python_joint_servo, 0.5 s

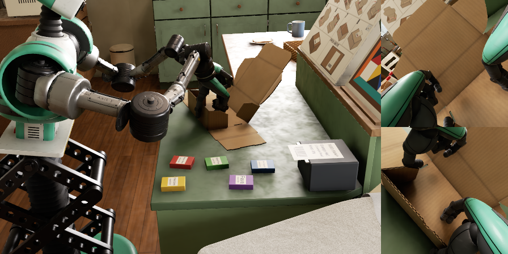R joints 84 26 -69 96 63 -89 39, 519 -10 25, -29 -12 -95, 86 40 -31, 54, tips 16 8 124, 23 76 124, 6 78 124, -10 41 65, -21 40 58. L joints 50 32 -35 117 21 -88 41, 573 128 46, 18 -1 -98, -98 3 -18, 31, tips 15 -14 107, 16 -78 108, 6 -43 74, -10 -40 66, -21 -39 60. Torso joints 182. Base. Camera 336 -1266 567, 9 90 -42, 99 -12 -5
right.servo_j([1.460, 0.446, -1.202, 1.672, 1.102, -1.553, 0.686])
right.gripper.move(0.054)
right.move_thumb(0.016, 0.008, 0.124)
right.move_index(0.023, 0.076, 0.124)
right.move_middle(0.006, 0.078, 0.124)
right.move_ring(-0.010, 0.041, 0.065)
right.move_little(-0.021, 0.040, 0.058)
left.servo_j([0.873, 0.559, -0.616, 2.034, 0.366, -1.542, 0.720])
left.gripper.move(0.031)
left.move_thumb(0.015, -0.014, 0.107)
left.move_index(0.016, -0.078, 0.108)
left.move_middle(0.006, -0.043, 0.074)
left.move_ring(-0.010, -0.040, 0.066)
left.move_little(-0.021, -0.039, 0.060)
torso.move(0.182)
base.move(0.000, 0.000, 0.000)

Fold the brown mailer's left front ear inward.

right.servo_j([1.452, 0.439, -1.214, 1.651, 1.111, -1.562, 0.675])
right.gripper.move(0.055)
right.move_thumb(0.015, 0.011, 0.124)
right.move_index(0.023, 0.079, 0.125)
right.move_middle(0.006, 0.081, 0.125)
left.servo_j([0.893, 0.485, -0.681, 2.044, 0.295, -1.596, 0.770])
left.gripper.move(0.030)
left.move_thumb(0.017, -0.014, 0.105)
left.move_ring(-0.010, -0.040, 0.065)
